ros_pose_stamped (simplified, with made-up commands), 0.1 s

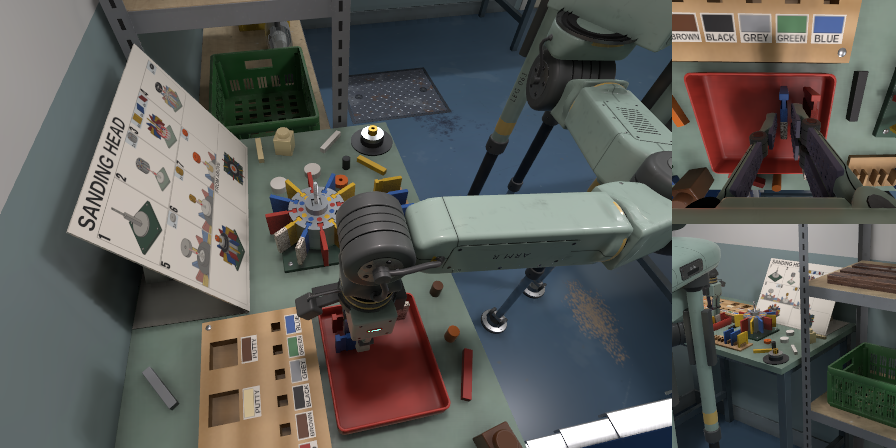R 795 136 856, 0 0 -100, -38 -92 0, 17. Base. Camera 939 286 1392, -34 -51 -79, -83 56 0
pose: {position: {x: 0.7949, y: 0.1362, z: 0.8560}, orientation: {x: 0.981, y: -0.196, z: -0.001, w: 0.000}}
gripper: {position: 0.0173}
base: {forward: 0.0000, left: 0.0000, turn_left: 0.000}

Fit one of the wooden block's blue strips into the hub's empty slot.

pose: {position: {x: 0.7949, y: 0.1359, z: 0.8558}, orientation: {x: 0.980, y: -0.197, z: 0.000, w: 0.000}}
gripper: {position: 0.0236}
base: {forward: -0.0001, left: 0.0000, turn_left: 0.000}
